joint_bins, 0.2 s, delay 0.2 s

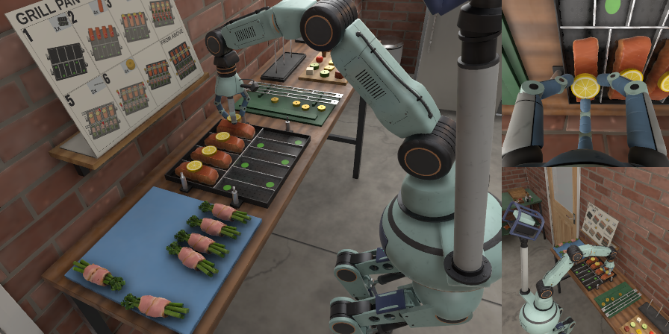R joints 21 28 72 4 70 -71, 525 -204 72, -1 0 -100, 66 75 -1, 42, tips 0 -29 146, 25 14 146, -25 15 146. Torso joints 147. Base. Camera 132 789 692, 27 -74 -62, -96 -26 -10

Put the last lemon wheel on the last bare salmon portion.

128 128 128 129 128 128 49 128 128 128 128 129 128 128 128 128 128 128 128 128
